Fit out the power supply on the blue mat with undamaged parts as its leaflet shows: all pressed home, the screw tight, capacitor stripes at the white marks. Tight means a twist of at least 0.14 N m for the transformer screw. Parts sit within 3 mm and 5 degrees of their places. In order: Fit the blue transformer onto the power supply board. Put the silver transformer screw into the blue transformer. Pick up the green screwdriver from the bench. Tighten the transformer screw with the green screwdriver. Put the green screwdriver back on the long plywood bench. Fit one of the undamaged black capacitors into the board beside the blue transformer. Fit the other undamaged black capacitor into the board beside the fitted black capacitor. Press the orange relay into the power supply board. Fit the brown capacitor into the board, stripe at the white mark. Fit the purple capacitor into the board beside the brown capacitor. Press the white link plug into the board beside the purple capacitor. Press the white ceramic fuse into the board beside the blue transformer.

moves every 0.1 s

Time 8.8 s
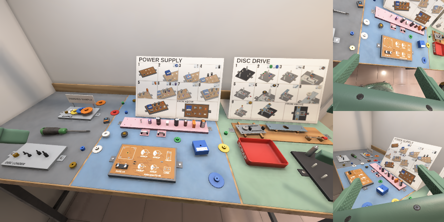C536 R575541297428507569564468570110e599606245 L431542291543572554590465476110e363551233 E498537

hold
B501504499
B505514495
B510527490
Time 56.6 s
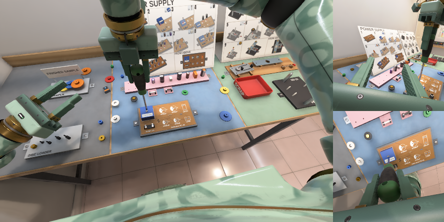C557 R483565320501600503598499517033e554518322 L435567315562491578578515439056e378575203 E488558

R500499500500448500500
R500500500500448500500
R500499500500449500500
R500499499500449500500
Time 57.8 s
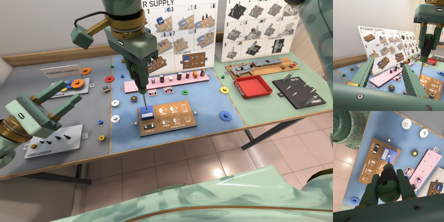C557 R483565319500600500418500557033e555509319 L434567315562491578578515439056e378575203 E488558

R500499499500448500500
R500499499500448500500
R500499500500452500500
R500499500500471500500
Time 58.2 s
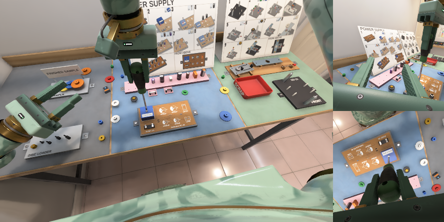C557 R482565320502600499401502489033e554506318 L434567315562491578578515439056e378575203 E488558

R500500500500490500500
hold
hold
R501504499
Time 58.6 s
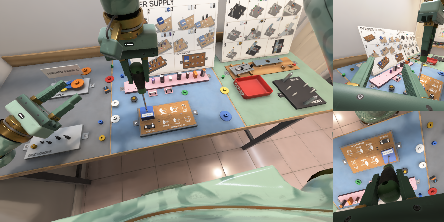C557 R482565320502600500401502485033e554506318 L434567315562491578578515439056e378575203 E488558

R500508499501503500500
R500506499501521500500e501508504
R500502500500541500500e501509503
R500502501499551500500
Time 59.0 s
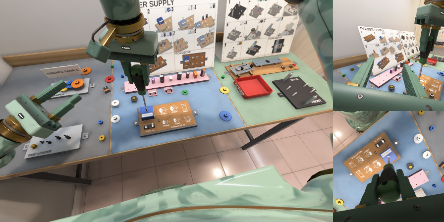C557 R482566320501600500403501526033e554508319 L434567315562491578578515439056e378575204 E488558

R500502500500553500500
R500502500500552500500
R500502501500552500500
R501502501500552500500e501510503
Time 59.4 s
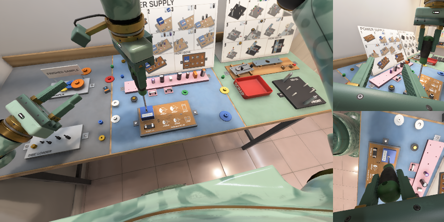C557 R482567320500600500450500587033e555511320 L434567315562491578578515439056e378575204 E488558

R501502501500552500500
R501502501501552500500
R501502500501553500500
R501502501500553500500
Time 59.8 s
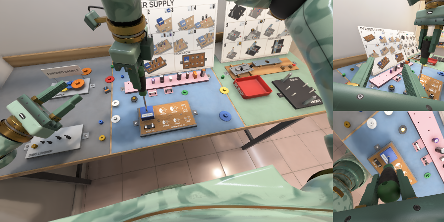C557 R482567320499600502526499597033e555514321 L434568315562491578578515439056e378575204 E488558

R501502501500552500500
R501502501500552500500e499512503
R502502501501553499500
R502502501500553499500
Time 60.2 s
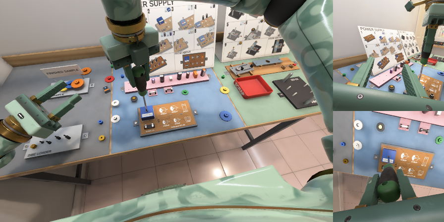C557 R482566320500600502587499550033e555518322 L435567315562491578578515439056e378575203 E488558

R502502501500552499500
R502503500501552499500
R502503500501553499500e497513502
R502503500500553499500
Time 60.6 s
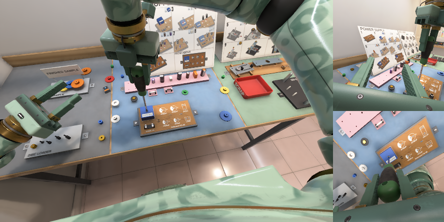C557 R483566320501600503597500474033e554522323 L435567315562491578578515439056e378575204 E488558

R502503501500553499500
R502503500500552499500
R502503500500552499500
R501503500500553499500
